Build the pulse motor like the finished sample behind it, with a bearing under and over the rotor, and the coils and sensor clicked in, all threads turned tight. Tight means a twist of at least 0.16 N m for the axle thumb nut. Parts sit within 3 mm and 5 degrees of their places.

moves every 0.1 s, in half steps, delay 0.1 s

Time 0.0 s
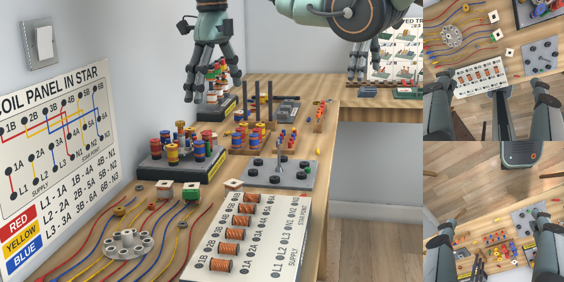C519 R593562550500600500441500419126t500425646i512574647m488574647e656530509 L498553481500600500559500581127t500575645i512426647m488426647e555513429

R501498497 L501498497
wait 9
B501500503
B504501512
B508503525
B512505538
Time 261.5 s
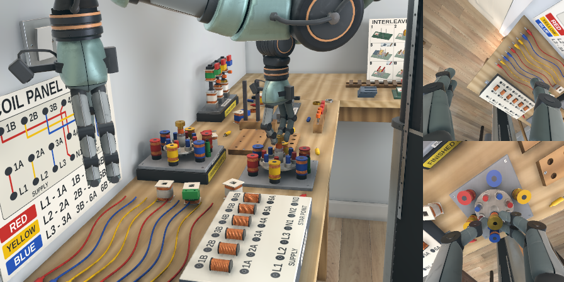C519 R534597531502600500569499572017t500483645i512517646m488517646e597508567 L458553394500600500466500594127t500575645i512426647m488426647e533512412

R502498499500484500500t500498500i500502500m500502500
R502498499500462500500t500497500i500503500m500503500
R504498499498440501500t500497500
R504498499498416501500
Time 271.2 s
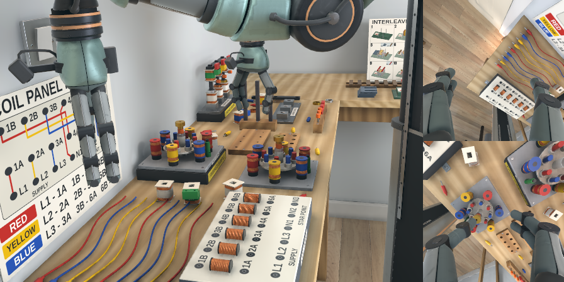C519 R520578535500600500432500573060t500461645i512537647m488538646e564493596 L458553394500600500466500594127t500575645i512426647m488426647e533512412

hold
hold
hold
hold
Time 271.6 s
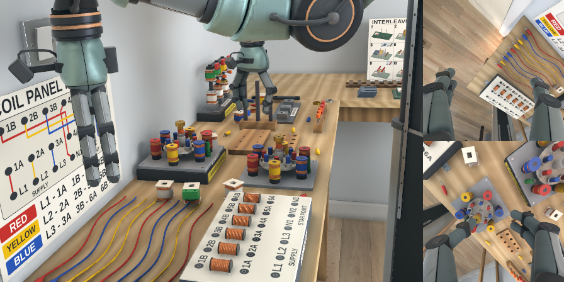C519 R520578535500600500432500573060t500461645i512537647m488538646e564493596 L458553394500600500466500594127t500575645i512426647m488426647e533512412

done
